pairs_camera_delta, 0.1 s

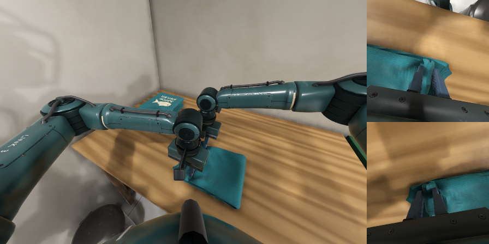R 77 91 513, 0 78 63, 89 29 -36, 20. L 13 168 418, 0 78 63, -89 -29 36, 20. Base. Head 3 39. Camera 1209, 0 -78 -63

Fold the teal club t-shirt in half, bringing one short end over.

R: position x=-5 y=-1 z=+3 rotation rx=+0.0 ry=-0.1 rz=+0.0 | L: position x=-5 y=-1 z=+3 rotation rx=+0.0 ry=+0.0 rz=-0.1 grip=+1 | base forward=+0 left=+0 turn_left=+0.0 | head pan=+0.2 tilt=+0.1
